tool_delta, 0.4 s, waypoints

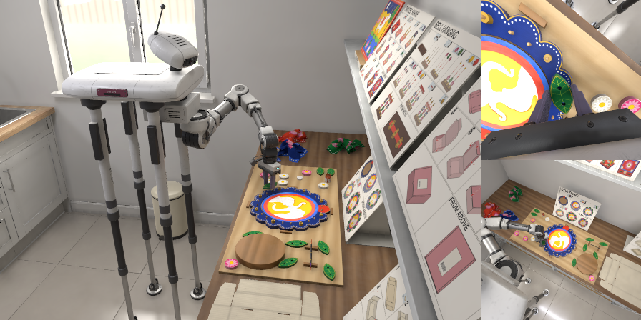R 119 937 1700, 0 100 0, -58 0 81, 39. Base. Camera 1005, -1 43 90, 100 2 0

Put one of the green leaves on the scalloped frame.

R512490509500500502494 B500500500
